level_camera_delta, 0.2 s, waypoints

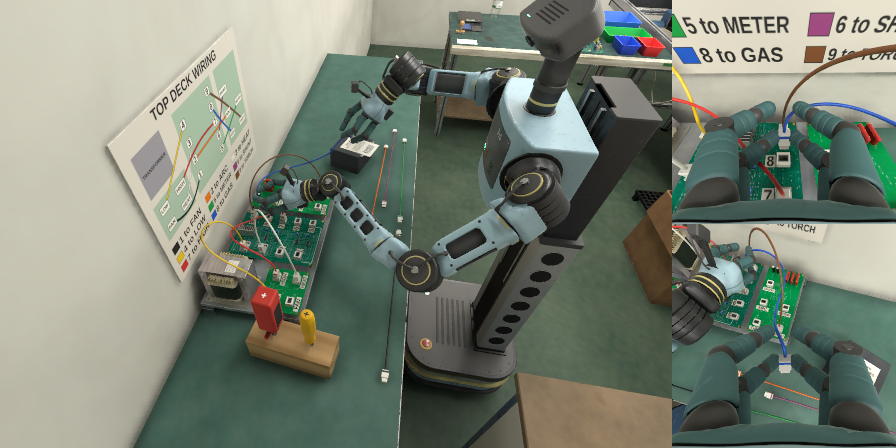R 35 575 883, -63 78 -5, -10 -1 100, 17, tips 19 -17 131, 19 16 131, -19 13 130, -19 -11 131. L -207 701 754, -92 35 17, 19 2 98, 17, tips 19 16 131, 19 -16 130, -19 -11 130, -19 13 131. Base. Camera 822, 0 73 68, 100 0 0

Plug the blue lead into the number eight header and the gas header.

R486537505499512527499m500459468r500541467 L500500500500500500501t500500500m500541467r500458467 B500500500
